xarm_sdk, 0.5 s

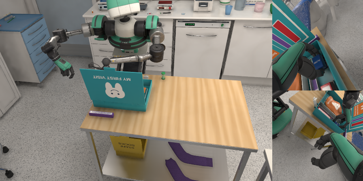R 516 -323 908, 0 -18 -98, 5 98 -18, 34, tips 15 23 124, 24 71 125, 7 72 126, -10 40 66, -21 39 60. L 621 -55 836, 3 -3 -100, -100 3 -3, 42, tips 15 -18 124, 23 -75 125, 6 -75 125, -10 -42 56, -22 -42 51. Base. Camera 1659 427 1739, -77 -19 -62, -19 98 -6
right.set_servo_cartesian([516.0, -322.9, 908.1, -169.6, 0.4, 177.0])
right.set_gripper_position(301)
right.move_thumb(15.0, 22.7, 124.3)
right.move_index(23.7, 71.5, 125.2)
right.move_middle(6.7, 71.9, 125.6)
right.move_ring(-9.8, 40.1, 66.0)
right.move_little(-21.4, 39.5, 59.6)
left.set_servo_cartesian([620.6, -54.5, 835.5, -178.1, -1.9, -91.9])
left.set_gripper_position(373)
left.move_thumb(14.7, -18.0, 124.0)
left.move_index(23.3, -75.2, 125.2)
left.move_middle(6.4, -75.0, 124.8)
left.move_ring(-10.5, -42.4, 56.2)
left.move_little(-21.8, -41.6, 51.4)
base.move(0.0, 0.0, 0.0)

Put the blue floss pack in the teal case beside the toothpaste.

right.set_servo_cartesian([515.8, -323.0, 908.5, -169.6, 0.5, 177.0])
right.move_thumb(15.2, 23.0, 124.3)
right.move_index(23.7, 71.5, 125.1)
right.move_middle(6.7, 71.9, 125.7)
right.move_little(-20.8, 39.6, 59.0)
left.set_servo_cartesian([621.1, -55.3, 831.7, -178.1, -1.9, -91.9])
left.set_gripper_position(243)
left.move_thumb(14.7, -20.0, 124.0)
left.move_index(23.3, -74.2, 125.2)
left.move_middle(6.4, -74.1, 124.8)
left.move_ring(-10.7, -42.6, 55.8)
left.move_little(-21.3, -41.1, 51.8)
base.move(-0.1, -0.2, 0.0)
